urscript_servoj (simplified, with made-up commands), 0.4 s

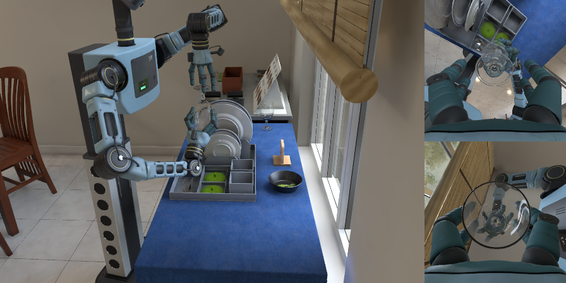R joints 22 38 -69 95 14 69 -60, 344 0 1089, 4 71 70, -100 6 0, 61, tips 19 -37 131, 19 40 131, -19 40 131, -19 -39 131. L joints 119 20 -89 107 -61 92 39, 344 0 1201, 0 0 -100, 67 -75 0, 95, tips 19 56 131, 19 -55 131, -19 -55 131, -19 55 131. Torso joints 782. Base. Camera 785 -1265 1591, -28 86 -42, 96 29 -4
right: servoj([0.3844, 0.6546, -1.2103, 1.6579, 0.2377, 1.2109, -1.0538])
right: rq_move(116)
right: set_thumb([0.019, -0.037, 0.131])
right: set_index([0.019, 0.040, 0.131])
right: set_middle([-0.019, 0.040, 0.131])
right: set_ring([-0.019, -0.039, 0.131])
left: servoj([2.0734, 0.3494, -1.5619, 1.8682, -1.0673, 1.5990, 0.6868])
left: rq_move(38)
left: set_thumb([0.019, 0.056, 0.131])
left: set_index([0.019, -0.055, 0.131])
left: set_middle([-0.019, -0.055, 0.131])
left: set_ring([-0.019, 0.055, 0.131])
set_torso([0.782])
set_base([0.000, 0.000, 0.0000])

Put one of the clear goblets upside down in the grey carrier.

right: servoj([0.3844, 0.6545, -1.2102, 1.6592, 0.2375, 1.2103, -1.0543])
right: rq_move(149)
right: set_thumb([0.019, -0.016, 0.126])
right: set_index([0.021, 0.009, 0.125])
right: set_middle([-0.017, 0.004, 0.122])
right: set_ring([-0.017, -0.008, 0.124])
left: servoj([2.0175, 0.3571, -1.6161, 1.9347, -1.1408, 1.5247, 0.7161])
left: set_middle([-0.019, -0.056, 0.131])
left: set_ring([-0.019, 0.056, 0.131])
set_base([0.000, 0.000, -0.0001])
